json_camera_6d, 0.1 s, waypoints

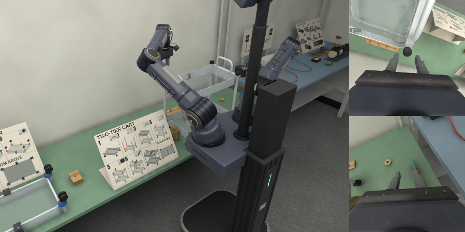R 553 -208 2022, -33 22 92, 93 -9 36, 36. L -60 -275 1604, 0 84 54, -64 42 -65, 46. Base. Camera 1791, -1 -84 -55
{"right": {"position": [0.553, -0.208, 2.022], "rotation": [-0.163, -0.972, 0.172, 0.929, -0.093, 0.358], "gripper": 0.036}, "left": {"position": [-0.060, -0.275, 1.604], "rotation": [0.772, 0.346, -0.534, -0.636, 0.421, -0.647], "gripper": 0.046}, "base": [0.000, 0.000, 0.000]}

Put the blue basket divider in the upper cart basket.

{"right": {"position": [0.566, -0.195, 2.033], "rotation": [-0.228, -0.966, 0.120, 0.900, -0.162, 0.405], "gripper": 0.036}, "left": {"position": [-0.060, -0.275, 1.604], "rotation": [0.768, 0.351, -0.535, -0.640, 0.420, -0.643], "gripper": 0.046}, "base": [0.001, 0.001, 0.000]}
